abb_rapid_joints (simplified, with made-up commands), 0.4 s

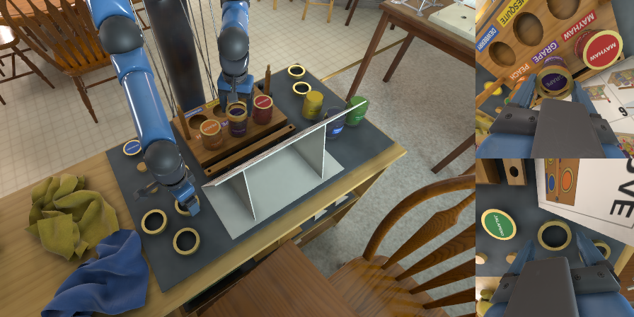R joints 9 38 40 0 -78 -110, 626 -305 50, -1 0 -100, 98 19 -1, 84. L joints -32 20 86 0 -106 166, 482 -34 139, 0 0 -100, 72 70 0, 71. Torso joints 777. Base. Camera 974 -312 723, -48 26 -84, 53 85 -4
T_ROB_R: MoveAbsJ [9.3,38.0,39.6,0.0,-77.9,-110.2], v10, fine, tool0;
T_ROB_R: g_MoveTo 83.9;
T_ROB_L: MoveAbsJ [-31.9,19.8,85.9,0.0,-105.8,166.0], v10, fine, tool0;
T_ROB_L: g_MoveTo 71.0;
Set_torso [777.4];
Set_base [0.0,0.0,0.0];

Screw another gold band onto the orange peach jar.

T_ROB_R: MoveAbsJ [9.1,39.9,32.5,-0.3,-72.3,-109.9], v80, fine, tool0;
T_ROB_L: MoveAbsJ [-31.9,19.6,84.2,0.0,-103.9,165.9], v30, fine, tool0;
T_ROB_L: g_MoveTo 61.1;
Set_base [0.1,0.1,0.0];
